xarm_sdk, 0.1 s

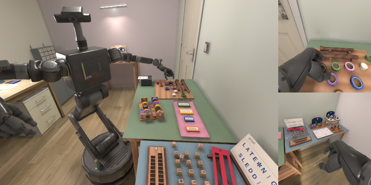R 378 -413 285, 12 45 -88, 97 -26 0, 21, tips 15 21 125, 15 71 125, 6 43 75, -10 40 66, -21 39 60. L 298 677 71, 50 -37 -79, -59 -81 0, 34, tips 15 -13 124, 15 -81 125, 6 -44 74, -10 -41 66, -22 -39 60. Base. Camera 847 -412 547, -59 66 -46, 76 64 -6
right.set_servo_cartesian([377.8, -412.6, 284.6, -180.0, -28.0, 75.0])
right.set_gripper_position(186)
right.move_thumb(14.5, 21.4, 124.9)
right.move_index(15.4, 71.5, 125.1)
right.move_middle(6.3, 43.2, 74.6)
right.move_ring(-9.8, 39.9, 66.3)
right.move_little(-21.5, 39.1, 60.0)
left.set_servo_cartesian([297.5, 677.0, 70.6, 179.7, -38.2, -35.8])
left.set_gripper_position(302)
left.move_thumb(14.9, -13.1, 124.1)
left.move_index(14.6, -80.8, 125.4)
left.move_middle(6.1, -43.6, 74.2)
left.move_ring(-9.6, -40.6, 65.9)
left.move_little(-21.5, -38.9, 59.9)
base.move(0.0, 0.0, 0.0)

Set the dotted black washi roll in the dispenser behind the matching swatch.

right.set_servo_cartesian([377.8, -412.3, 284.9, -179.9, -28.0, 74.9])
right.set_gripper_position(183)
right.move_thumb(14.4, 21.5, 124.9)
right.move_index(15.5, 71.1, 125.2)
right.move_middle(6.3, 43.2, 74.7)
right.move_ring(-9.8, 39.9, 66.4)
right.move_little(-21.2, 39.1, 60.2)
left.set_servo_cartesian([293.8, 696.0, 43.4, 179.7, -40.9, -35.9])
left.set_gripper_position(303)
left.move_thumb(15.0, -13.1, 124.1)
left.move_index(14.6, -80.7, 125.4)
left.move_middle(6.1, -43.7, 73.6)
left.move_ring(-9.5, -39.9, 65.4)
left.move_little(-21.0, -38.8, 59.5)
base.move(-0.1, -0.1, 0.0)
